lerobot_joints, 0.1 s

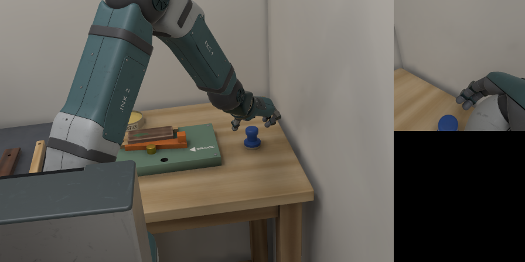R joints 37 32 113 -12 50, 572 -341 77, 55 17 -82, 26 -97 -3, 70, tips 15 5 125, 21 89 126, 4 89 126. Torso joints 639. Base. Camera -573 -188 700, 88 -1 -48, -6 -99 -9
{"j1.pos": 37.0, "j2.pos": 32.0, "j3.pos": 112.6, "j4.pos": -12.4, "j5.pos": 50.5, "grip.pos": 72, "thumb_x.pos": 15.1, "thumb_y.pos": 4.6, "thumb_z.pos": 124.6, "index_x.pos": 21.2, "index_y.pos": 89.2, "index_z.pos": 125.6, "middle_x.pos": 4.3, "middle_y.pos": 89.2, "middle_z.pos": 125.5, "t1.pos": 638.8, "forward.pos": 0.0, "left.pos": 0.0, "turn_left.pos": 0.0}

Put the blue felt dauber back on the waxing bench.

{"j1.pos": 37.4, "j2.pos": 24.1, "j3.pos": 120.6, "j4.pos": -12.5, "j5.pos": 50.4, "grip.pos": 78, "thumb_x.pos": 15.2, "thumb_y.pos": 1.4, "thumb_z.pos": 124.4, "index_x.pos": 21.2, "index_y.pos": 91.3, "index_z.pos": 125.4, "middle_x.pos": 4.3, "middle_y.pos": 91.6, "middle_z.pos": 125.5, "t1.pos": 638.8, "forward.pos": 0.0, "left.pos": 0.0, "turn_left.pos": 0.0}
